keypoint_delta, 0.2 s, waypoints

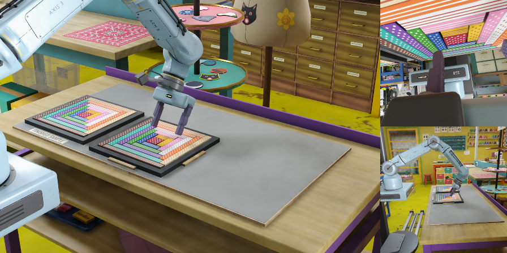R -88 576 1305, -35 83 -43, 78 1 -62, 69. Base. Camera 1352, 0 41 91, 100 1 0

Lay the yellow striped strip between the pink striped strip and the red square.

R484478482508511518516511512 B500500500
